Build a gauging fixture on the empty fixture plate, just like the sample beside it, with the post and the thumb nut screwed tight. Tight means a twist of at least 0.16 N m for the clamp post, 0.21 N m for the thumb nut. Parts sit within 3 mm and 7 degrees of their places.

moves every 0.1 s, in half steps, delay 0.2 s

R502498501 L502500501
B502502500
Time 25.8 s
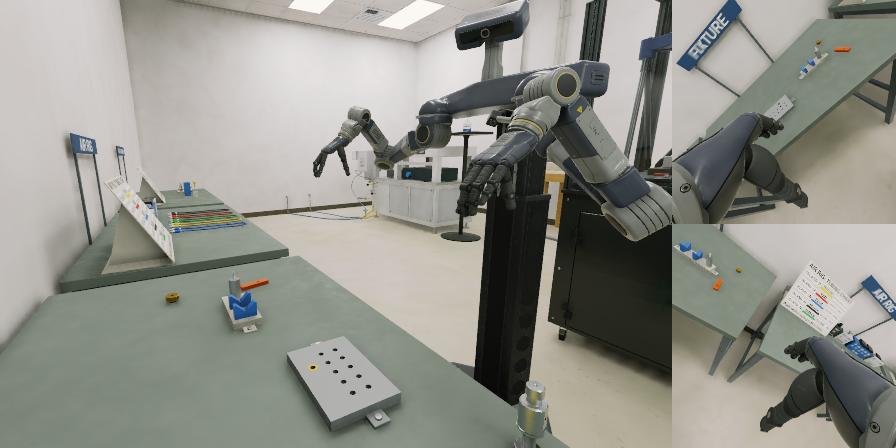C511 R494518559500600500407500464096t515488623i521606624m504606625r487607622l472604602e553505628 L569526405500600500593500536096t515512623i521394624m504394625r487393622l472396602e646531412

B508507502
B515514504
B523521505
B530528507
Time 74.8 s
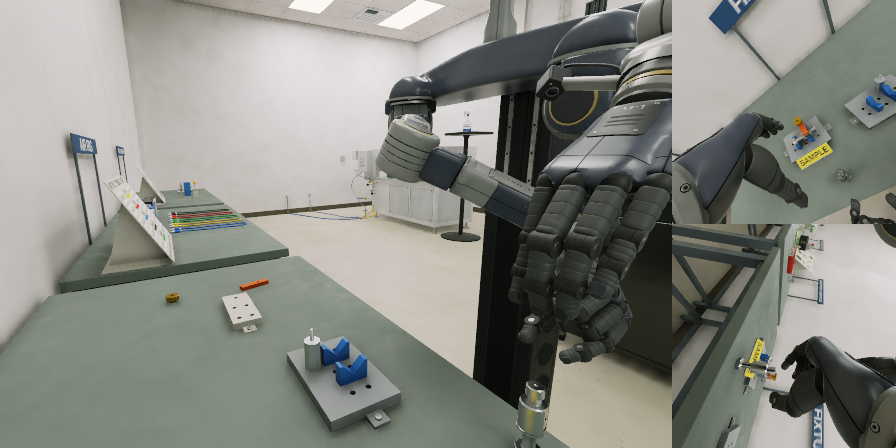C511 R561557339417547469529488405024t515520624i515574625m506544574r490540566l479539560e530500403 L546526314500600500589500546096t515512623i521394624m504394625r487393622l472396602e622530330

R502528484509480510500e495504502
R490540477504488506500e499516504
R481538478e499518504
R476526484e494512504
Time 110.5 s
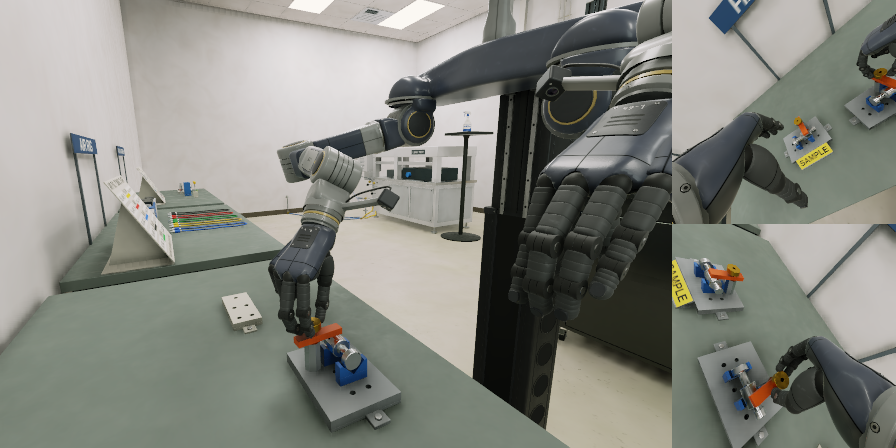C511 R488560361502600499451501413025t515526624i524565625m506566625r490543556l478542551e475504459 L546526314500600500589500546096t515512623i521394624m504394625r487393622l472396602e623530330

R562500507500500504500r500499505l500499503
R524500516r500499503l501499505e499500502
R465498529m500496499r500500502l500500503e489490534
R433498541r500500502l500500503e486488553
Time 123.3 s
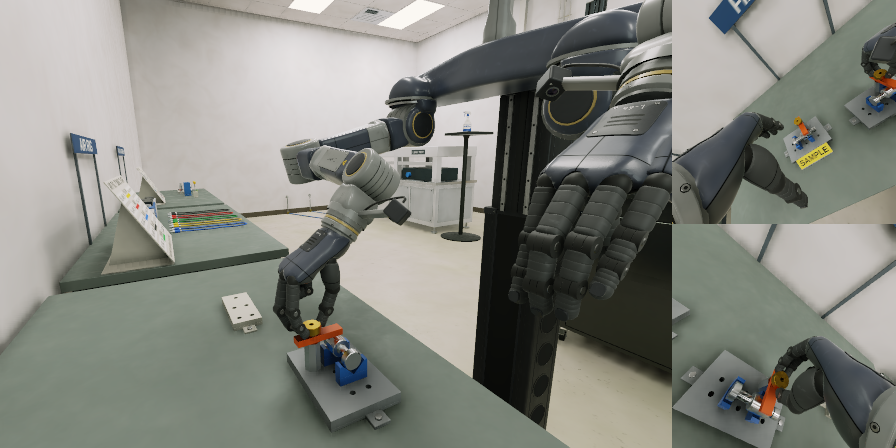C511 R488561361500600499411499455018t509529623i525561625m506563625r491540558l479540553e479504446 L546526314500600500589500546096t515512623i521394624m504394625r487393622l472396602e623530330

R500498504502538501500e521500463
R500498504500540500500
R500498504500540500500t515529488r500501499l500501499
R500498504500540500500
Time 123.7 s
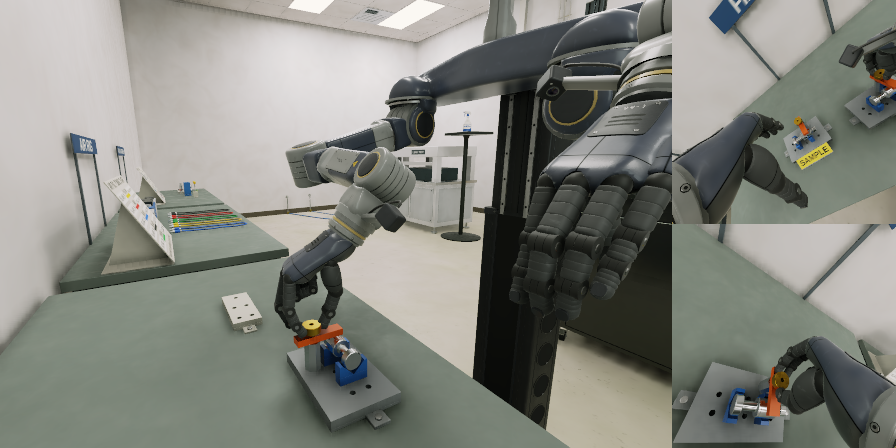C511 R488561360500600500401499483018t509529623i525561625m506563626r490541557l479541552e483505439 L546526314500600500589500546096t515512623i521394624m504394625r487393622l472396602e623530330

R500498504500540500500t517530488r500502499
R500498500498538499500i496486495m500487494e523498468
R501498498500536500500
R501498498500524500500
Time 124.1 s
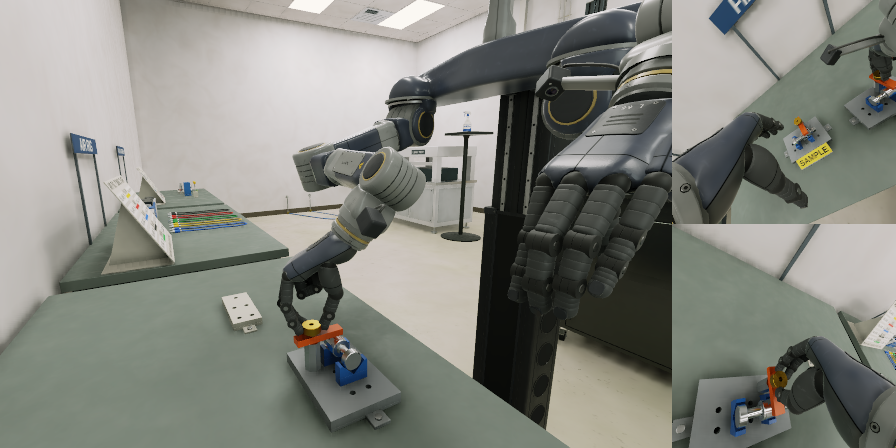C511 R488561361500600500400500509017t510530623i525562625m506560624r490542556l478542551e488507432 L546526315500600500589500546096t515512623i521394624m504394625r487393622l472396602e622530330

Rt517529488i497484494m499490495
hold
Rt517529488i498483494m499493497
R500500500500500500500
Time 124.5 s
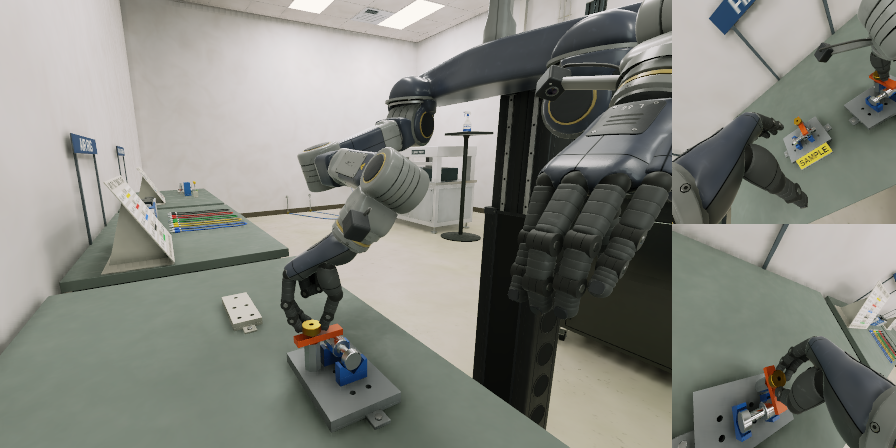C511 R488561362500600501404499527015t510530623i523563625m506557623r490543556l478542551e491507429 L546526315500600500589500546096t515512623i521394624m504394625r487393622l472396602e622530330

hold
Ri497482493m500497499
hold
Rt512524491i498484494m500499500
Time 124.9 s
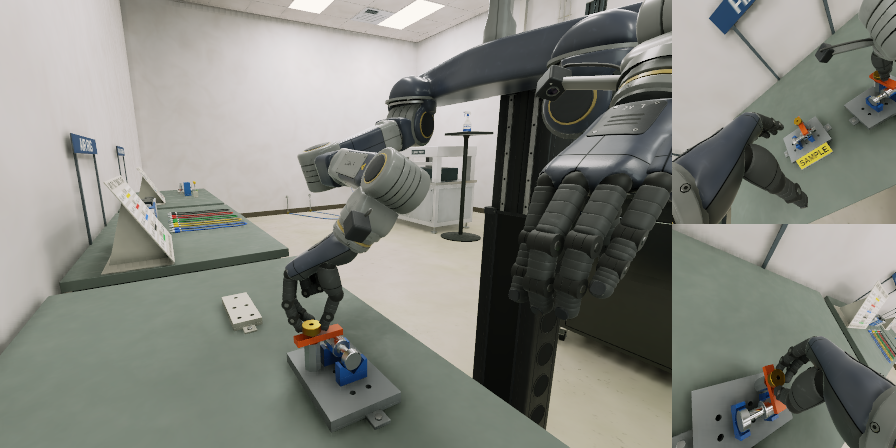C511 R488561363500600502404499527013t512531623i523564625m505554622r490543556l478542551e491507429 L546526315500600500589500546096t515512623i521394624m504394625r487393622l472396602e623530330

R498498493t506510497i500493498
R498498489496500500500t500499500i501500500m500500499
R498498489t500498500i500502500m500502500
Rt502498500i500503500m500503500
Rt503497500i500504500m500504500
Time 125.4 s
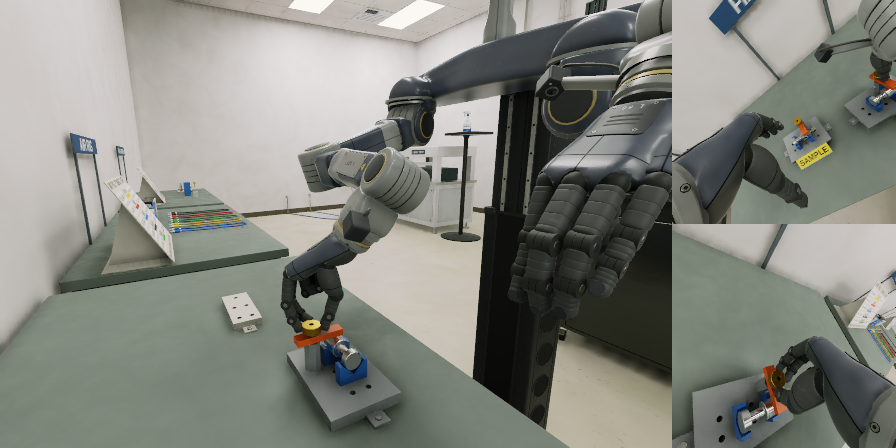C511 R488561362499600501404499528016t510529623i524565626m505555623r490543556l478542551e491507428 L546526315500600500589500546096t515512623i521394624m504394625r487393622l472396602e622530330

R500496494t504498500m500506500r500499502l500499501
R501482496498496499500t504490501i500510500m501517502r500497503l501497503
R502466501t504480501i500517500m502524502r500498506l501498505
R508448514t502484501i500513500m502522501l500499503
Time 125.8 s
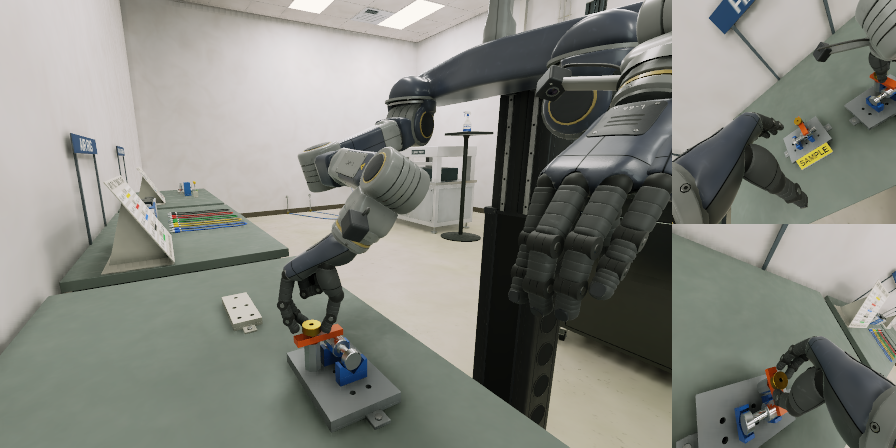C511 R488561361499600500404499527027t513525623i524569626m505563623r490542557l478541552e491507428 L546526314500600500589500546096t515512623i521394624m504394625r487393622l472396602e622530330

R514434525t500493500m501510500r500500503l500500502e483466506
R520434531m500501500r500500502l500500502e478448507
R521442534r500500502e477438510
R518456531r500500502l500500502e485448505
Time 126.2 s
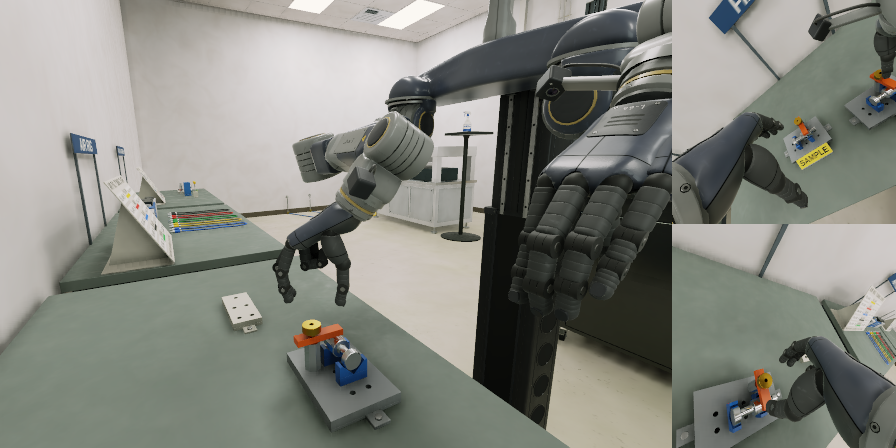C511 R489550363500600500403500526062t515508625i524584626m507586625r490540562l478539556e489502429 L546526314500600500589500546096t515512623i521394624m504394625r487393622l472396602e623530330

R513468522r500500502e489456506
R506482513r500500502l501500502e495470502
R502494505e501492498
Re500498500
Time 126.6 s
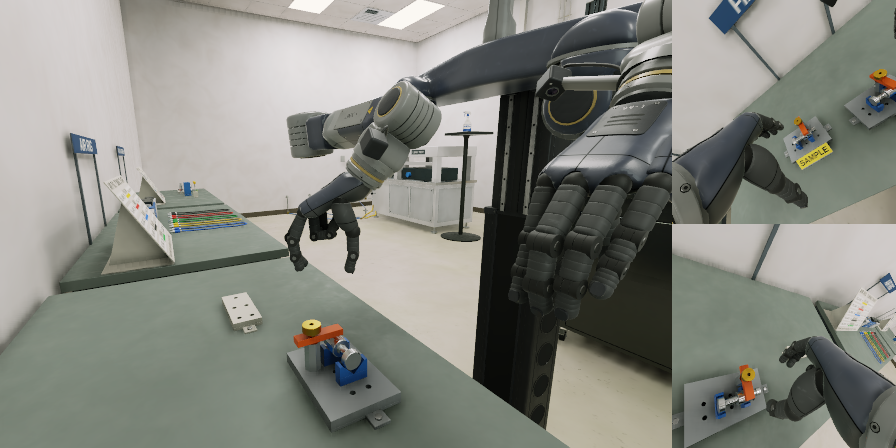C511 R493540369499600499403499526060t515509624i524584626m506584625r490540565l478539558e485490431 L546526314500600500589500546096t515512623i521394624m504394625r487393622l472396602e623530330

R501500503
hold
hold
hold
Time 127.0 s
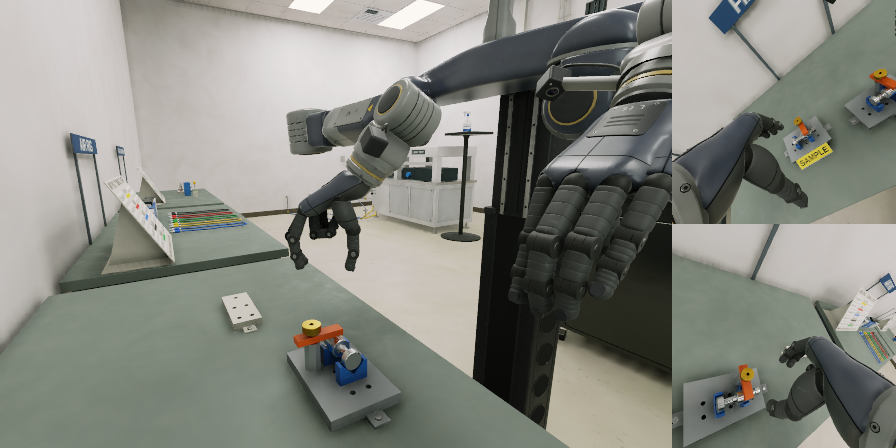C511 R493540369500600500403500526060t515509624i524584626m506584625r490540566l479539559e484489431 L546526314500600500589500546096t515512623i521394624m504394625r487393622l472396602e623530330

hold
hold
hold
hold
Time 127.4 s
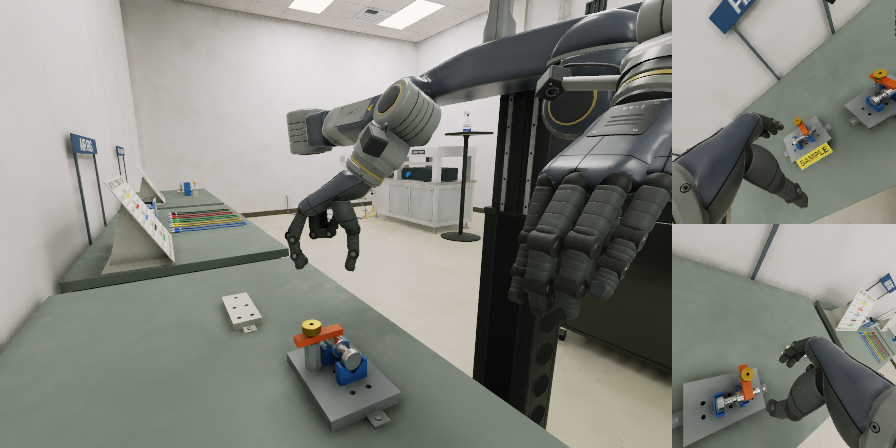C511 R493540369500600500403500526060t515509624i524584626m506584625r490540566l479539559e484489431 L546526315500600500589500546096t515512623i521394624m504394625r487393622l472396602e623530330

hold
hold
hold
hold
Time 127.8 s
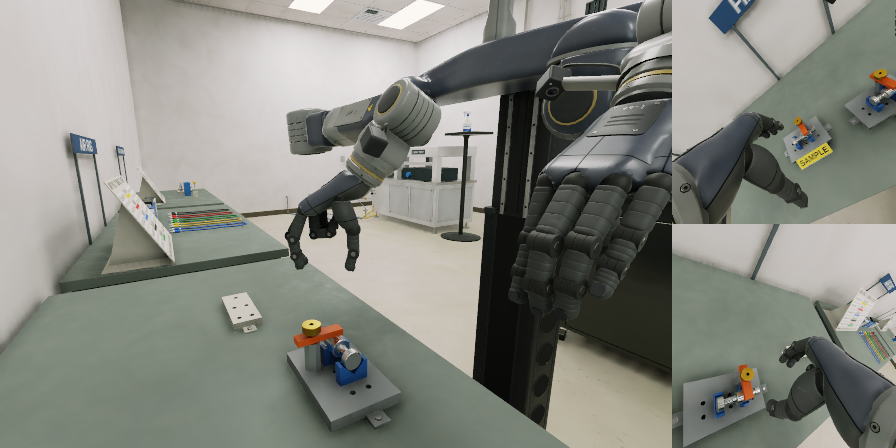C511 R493540369500600500403500526060t515509624i524584626m506584625r490540566l479539559e484489431 L546526314500600500589500546096t515512623i521394624m504394625r487393622l472396602e623530330

done
